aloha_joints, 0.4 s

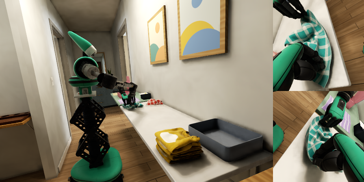R joints 55 56 -77 105 95 -52 -54, 388 -120 67, 0 -1 -100, -1 100 -1, 0, tips 15 41 125, 21 52 126, 5 49 126, -13 47 121, -28 49 109. L joints 29 50 -58 108 68 -48 -34, 369 90 11, 1 -1 -100, -26 96 -1, 0, tips 16 -60 114, 24 -46 121, 4 -49 122, -12 -52 121, -28 -54 109. Torso joints 330. Base. Camera 97 -1393 408, 27 95 -16, 95 -29 -9
[0.511, 0.868, -1.013, 1.882, 1.193, -0.843, -0.591, 0.00, 0.016, -0.060, 0.114, 0.024, -0.046, 0.121, 0.004, -0.049, 0.122, -0.012, -0.052, 0.121, -0.028, -0.054, 0.109, 0.966, 0.978, -1.344, 1.840, 1.650, -0.915, -0.939, 0.00, 0.015, 0.041, 0.125, 0.021, 0.052, 0.126, 0.005, 0.049, 0.126, -0.013, 0.047, 0.121, -0.028, 0.049, 0.109, 0.330, 0.000, 0.000, 0.000]

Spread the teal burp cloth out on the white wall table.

[0.514, 0.864, -1.014, 1.877, 1.193, -0.847, -0.591, 0.00, 0.015, -0.045, 0.125, 0.021, -0.050, 0.125, 0.004, -0.047, 0.125, -0.012, -0.047, 0.121, -0.028, -0.049, 0.109, 0.967, 0.977, -1.343, 1.837, 1.651, -0.916, -0.941, 0.00, 0.020, 0.081, 0.102, 0.019, 0.030, 0.115, 0.005, 0.038, 0.119, -0.013, 0.048, 0.121, -0.028, 0.049, 0.109, 0.330, 0.000, 0.000, 0.000]
